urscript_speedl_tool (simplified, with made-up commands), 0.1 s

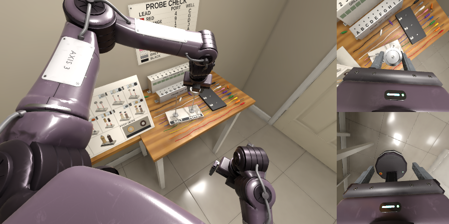R 221 587 154, 0 100 0, 84 0 -55, 110. L 128 451 529, 9 89 44, 98 0 -20, 50. Base. Head 33 49. Camera 677, 0 76 65, 100 0 0

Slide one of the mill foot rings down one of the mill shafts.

right: speedl(in_tool([0.000, 0.000, 0.000, 0.00, 0.00, 0.00]), a=5)
right: rq_move(0)
left: speedl(in_tool([-0.007, 0.009, 0.070, 0.00, 0.00, 0.00]), a=5)
left: rq_move(157)
set_base([0.000, 0.000, 0.00])
set_head([0.00, 0.00])
